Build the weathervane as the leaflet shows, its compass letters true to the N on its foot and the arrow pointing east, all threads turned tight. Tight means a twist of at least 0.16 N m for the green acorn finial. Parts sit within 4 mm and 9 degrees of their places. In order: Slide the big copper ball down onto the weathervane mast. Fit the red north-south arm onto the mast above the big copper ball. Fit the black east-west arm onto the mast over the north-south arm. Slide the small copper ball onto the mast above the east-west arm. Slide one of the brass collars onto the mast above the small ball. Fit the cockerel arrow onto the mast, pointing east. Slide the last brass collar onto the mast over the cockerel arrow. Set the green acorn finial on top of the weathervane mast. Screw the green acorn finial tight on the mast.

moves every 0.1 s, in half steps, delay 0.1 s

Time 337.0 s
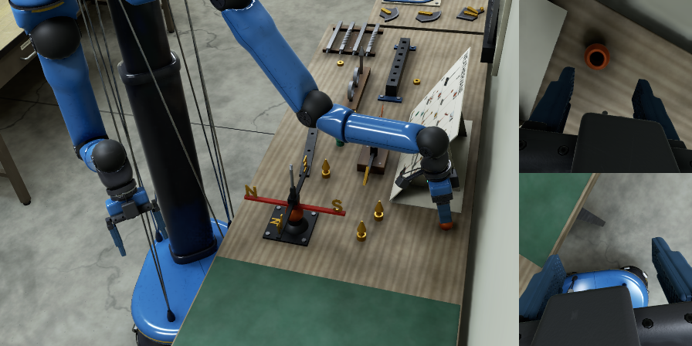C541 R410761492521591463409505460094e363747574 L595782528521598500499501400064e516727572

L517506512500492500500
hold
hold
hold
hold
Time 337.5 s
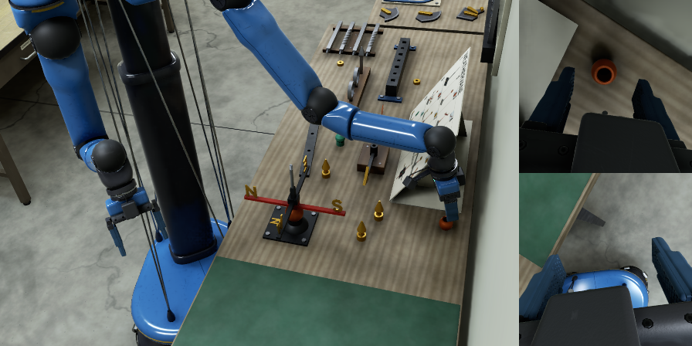C541 R410761492521591463409505460094e363747574 L599783530521598502504501400064e519725572

hold
hold
L502500499
hold
L500500500
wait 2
L498522501499500498492
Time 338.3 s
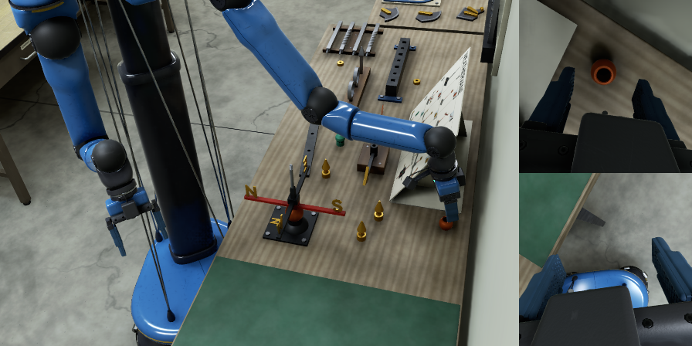C541 R410761492521591463409505460094e363747574 L599783530521598501504501400064e519725572

L498546501
L498556501
L500552500
L500542500
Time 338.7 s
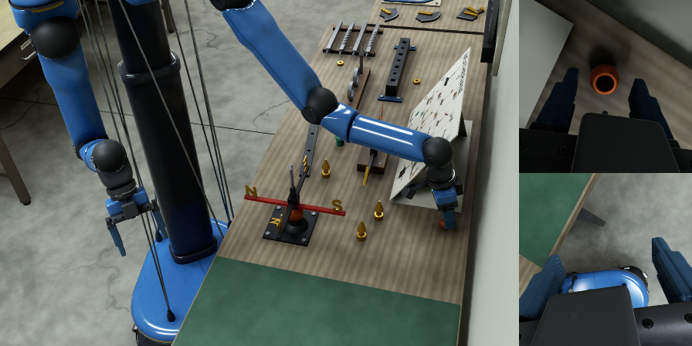C541 R410761492521591463409505460094e363747574 L598792530521598501504500400056e519725572

L500528500
L498512501
hold
L498500501
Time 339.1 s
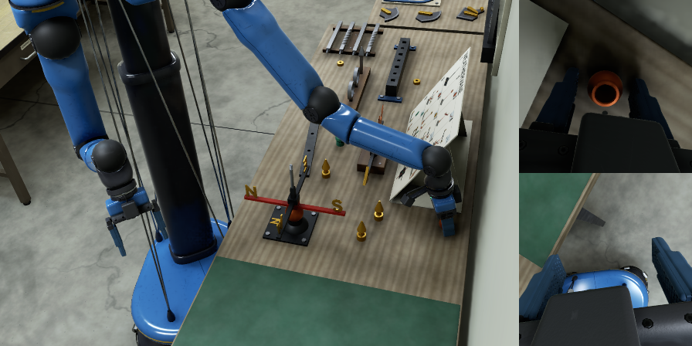C541 R410761492521591463409505460094e363747574 L598798530521598501504500400056e520724572

L500500500500500500460
L500500500500500500460
L500500500500500500460
L500500500500500500460
L500498500500500500464
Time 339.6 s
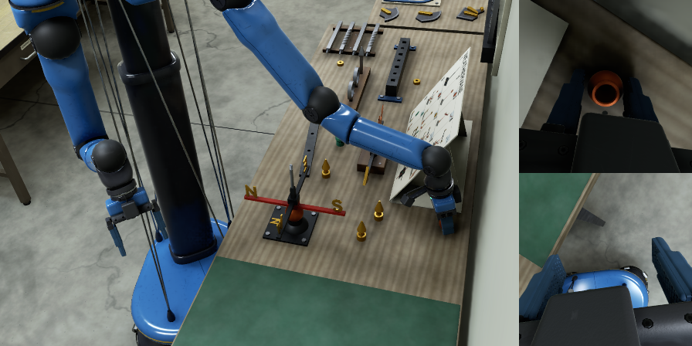C541 R410761492521591463409505460094e363747574 L598798530521598501504500400036e520724572

hold
hold
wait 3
L498472497
L494442489500502500500
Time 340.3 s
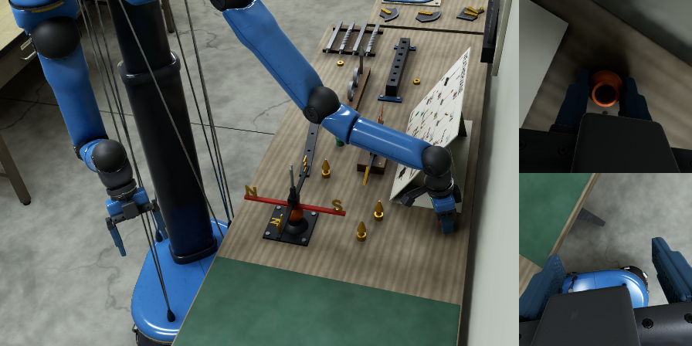C541 R410761492521591463409505460094e363747574 L598798530521598501504500400034e520724572

L484424470500510500500
L471418451500520500500
L460422440501528502500
L452432433501530502500
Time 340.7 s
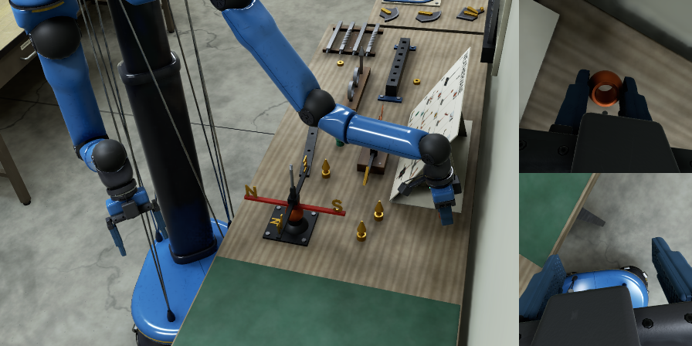C541 R410761492521591463409505460094e363747574 L595783524522598499496500400034e517726571

L447440427500532500500
L443446428500534500500
L440452431500536500500
L436458433498536501500
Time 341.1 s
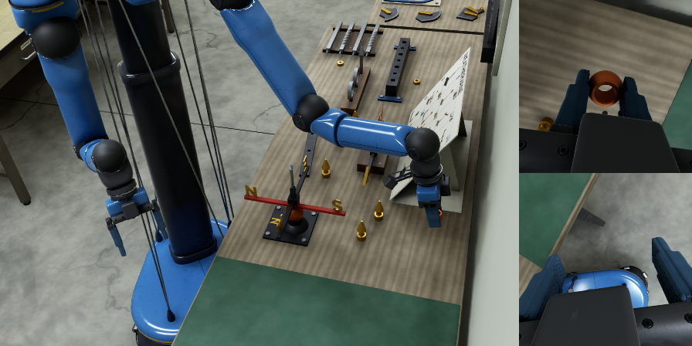C541 R410761492521591463409505460094e363747574 L583769508521598494472500404034e513725565

L433462435498536501500
L433466438500538500500
L433470441500538500500
L432472444501536502500
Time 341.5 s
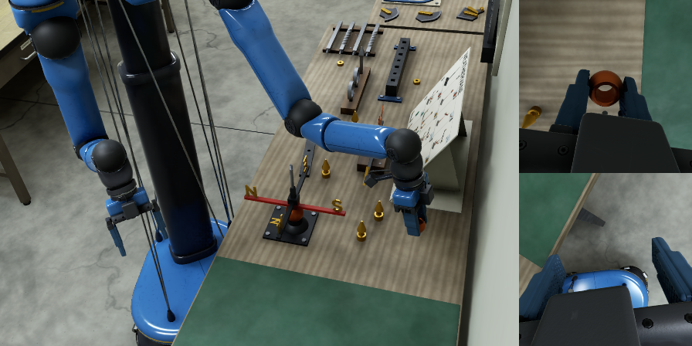C541 R410761492521591463409505460094e363747574 L569761494518598489446500416034e508725559

L431476445501536502500
L428478448500536500500
L425478450500536500500
L423480451498536501500
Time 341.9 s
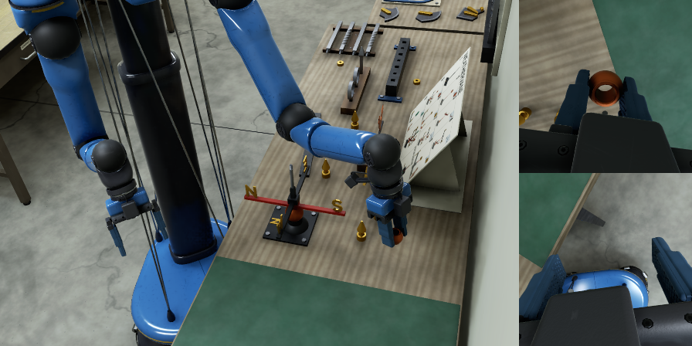C541 R410761492521591463409505460094e363747574 L554755482514598485425500434034e503724554

L421482453498536501500
L418484455500536500500
L411486456500536500500
L408490458500536500500
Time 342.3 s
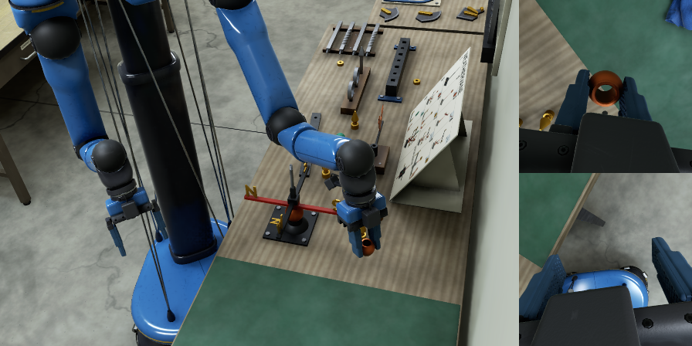C541 R410761492521591463409505460094e363747574 L536751471509598481410500457034e497723549

L404490459500536500500
L400492462500534500500
L399494466500532500500
L398496469498530501500
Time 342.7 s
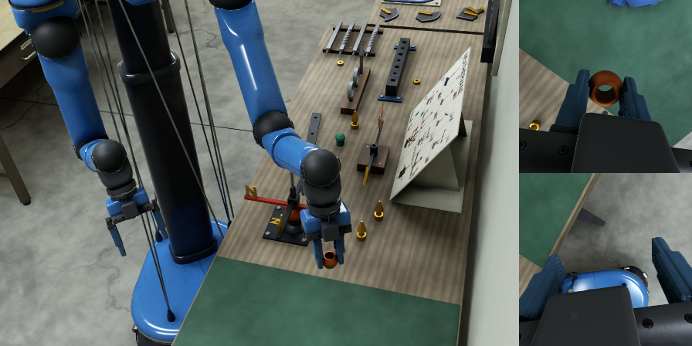C541 R410761492521591463409505460094e363747574 L515750462504598480401501483034e489722544

L402498473498526501500
L410500480500520500500
L430498486501512502500
L454498491
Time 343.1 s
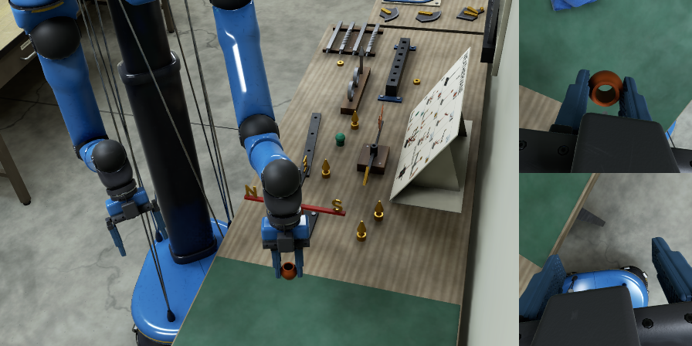C541 R410761492521591463409505460094e363747574 L494749456500598479400501503034e480721542

L478500495
hold
hold
hold
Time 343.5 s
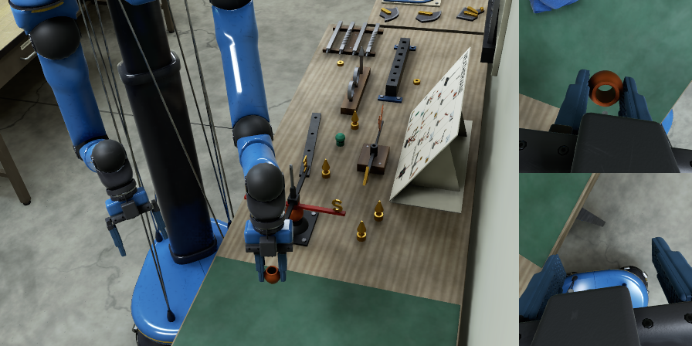C541 R410761492521591463409505460094e363747574 L487749454499598479400500505034e478720541

hold
B498501502
B492505508
B482510516
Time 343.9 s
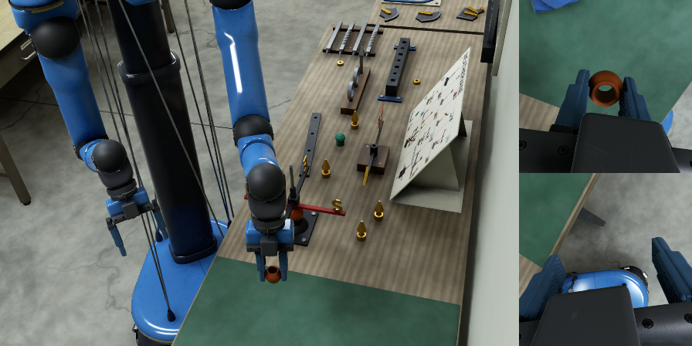C541 R411761492522591464409505459094e363747574 L488750455499598480400500504034e478720541

B471515525
B462520532
L500492510497500500500 B455523538
B451525542
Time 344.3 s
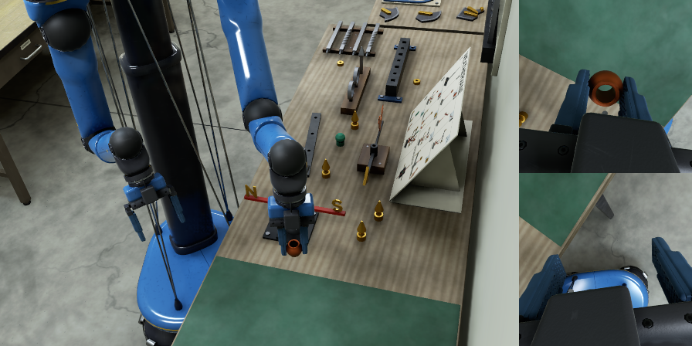C541 R421761508524591466412505452094e367747584 L501750477501598480400500496034e483720558

B449526544
L497498500 B449526545
B449525544
B453524541
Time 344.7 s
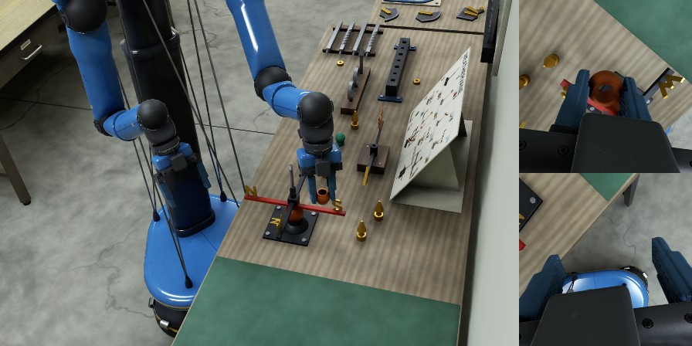C541 R435761536529591469420505440094e371747603 L519749516504598479402500482034e490721594

B459521536
B466518530
B474514523
B483509515
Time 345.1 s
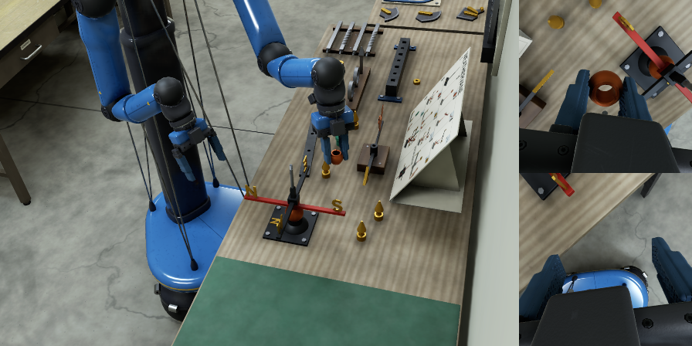C541 R443761559532590472426505432094e373747620 L529749548506598479404500472034e492721624

B493504507
hold
hold
hold
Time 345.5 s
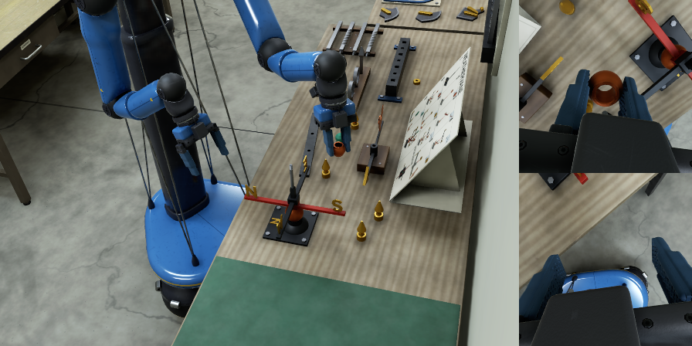C541 R445761562533590473428505431094e373747624 L530749553506598480405500470034e492721631

hold
hold
hold
hold
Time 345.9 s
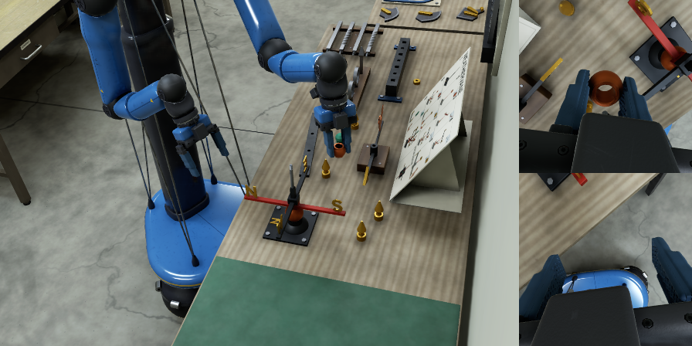C541 R445761562533591473428505431094e373747623 L530749553506598480405500470034e492721631

hold
hold
L480488491500506500500
L458474480500514500500
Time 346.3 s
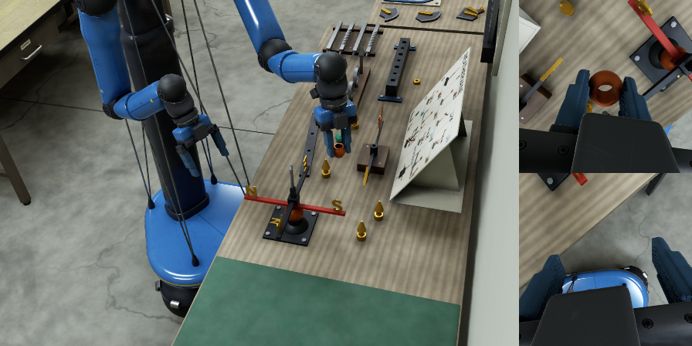C541 R445761562532591473428505431094e373747624 L530749553506598480404500471034e492721631

L442462472500522500500
L433456467500530500500
L430458464500532500500
L430466464500532500500
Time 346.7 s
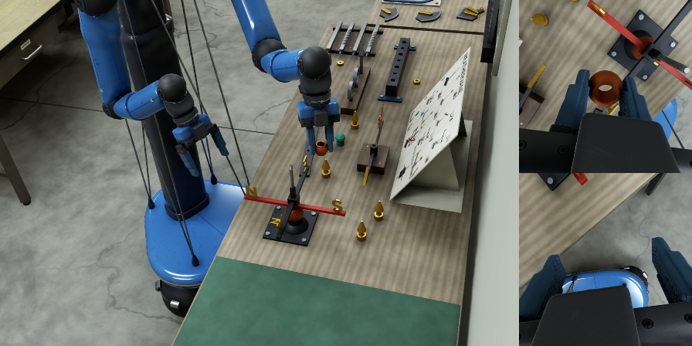C541 R445761562533591473428505431094e373747624 L517741546503598479401500489034e488718626

L431478465500530500500
L433490467500526500500
L446496471500518500500
L465500482500510500500
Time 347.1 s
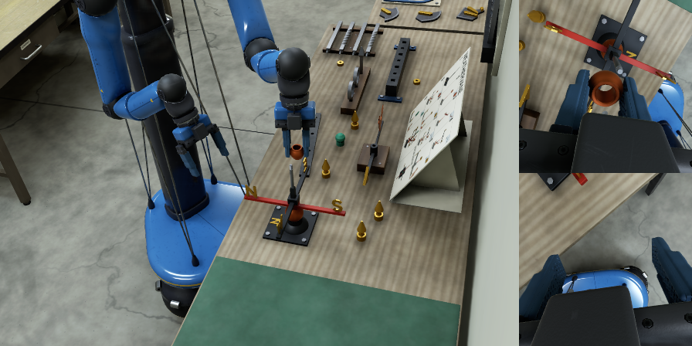C541 R445761562532591473428505431094e373747623 L502737538498598479401500510034e483714620

L483500491498504501500
hold
hold
hold
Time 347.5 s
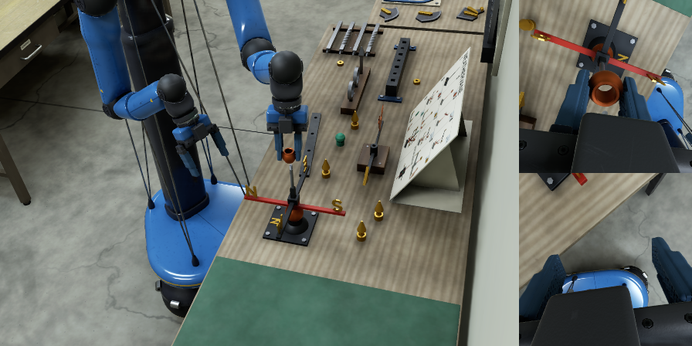C541 R445761562533591473428505431094e373747624 L499737537497598479401500513034e481713619

hold
hold
L500498503
hold
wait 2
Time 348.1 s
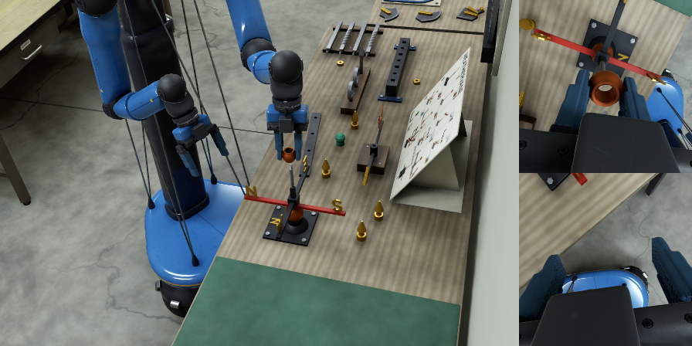C541 R445761562533591473428505431094e373747624 L499737537497598479401500513034e481713619

L500508500500500500505
L503520500
L503530500
L501540502
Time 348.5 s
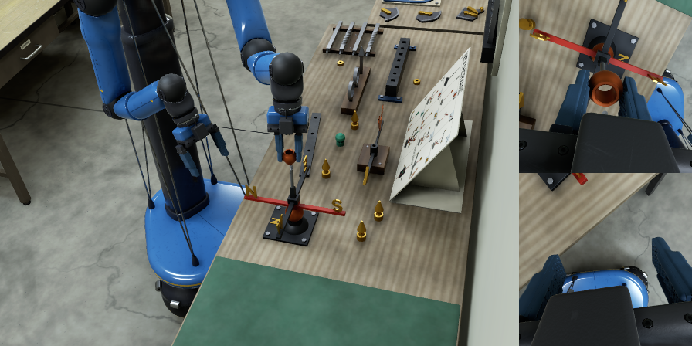C541 R445761562533591473428505431094e373747624 L499739537497598479401500513034e481714620

L498560501
L498574501
L500570500
L500556500
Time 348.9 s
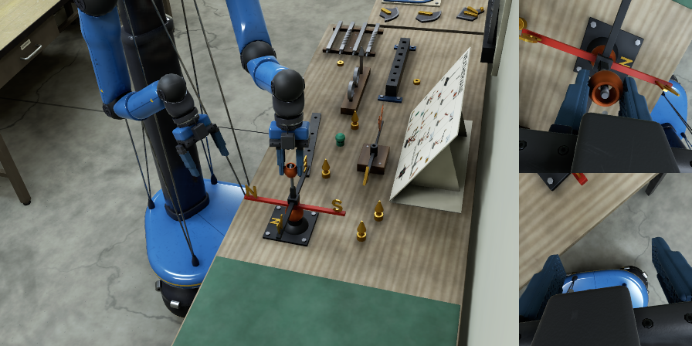C541 R445761562533591473428505431094e373747624 L499752537497598479401500513035e480717623

L501540502
L500526500497500500500
L500512500488500502500
L500504500478500502500
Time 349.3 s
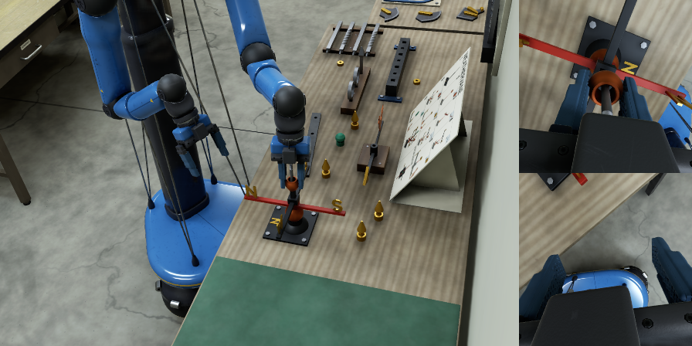C541 R445761562533591473428505431094e373747624 L499762537497598478401500513035e479720625

L500502500470500504500
L499502498465500505500
L499502498463500504500
L499500496463500504500
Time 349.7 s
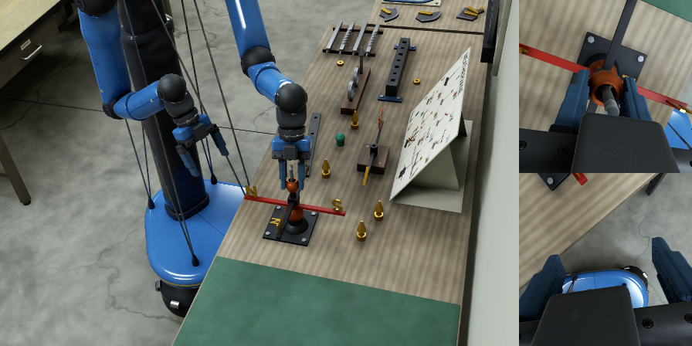C541 R445761562533591473428505431094e373747624 L499763537495591459401500513035e479729635

L499502496465500505500
L499502496470500504500
L499510498480500503500
L499516498487500503500
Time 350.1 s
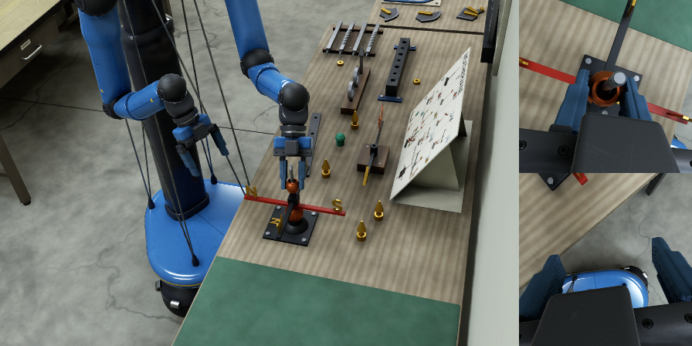C541 R445761562533591473428505431094e373747624 L499763536492577437401501513035e477736646

L499524498
L498532501
L498524501
hold
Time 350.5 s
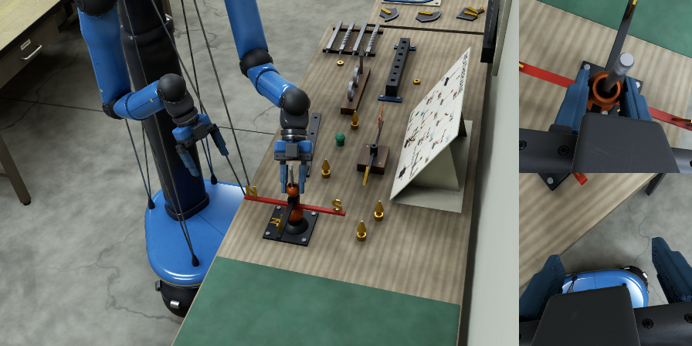C541 R445761562533591473428505431094e373747624 L499767536492573432401501513035e476738650

hold
hold
L500500503500500500520
hold
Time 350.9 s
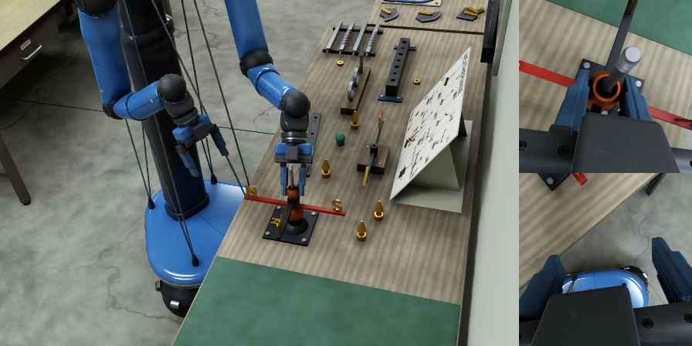C541 R445761562532591473428505431094e373747623 L499768536491573432401500513035e476738649

hold
hold
hold
hold
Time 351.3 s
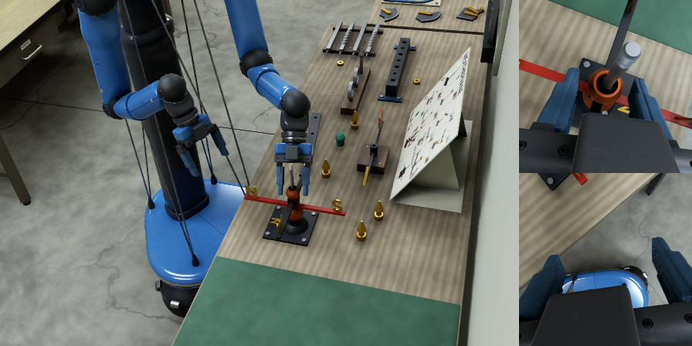C541 R445761562533591473428505431094e373747624 L499769536491573432401500513055e476738650

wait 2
L503478520
L508456542502498499500
L520448566504492499500
L530450583507488499500
